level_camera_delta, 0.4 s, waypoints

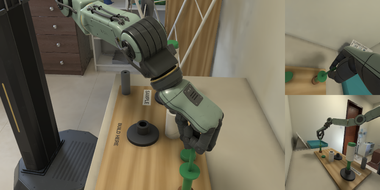R 118 432 432, -1 100 0, 86 1 -52, 0, tips 20 44 148, 22 67 150, 8 53 84, -13 49 75. Camera 1448, 0 57 82, 100 0 0

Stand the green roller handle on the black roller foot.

R500498500500500500501t502512496i502489496m500500495r500501496
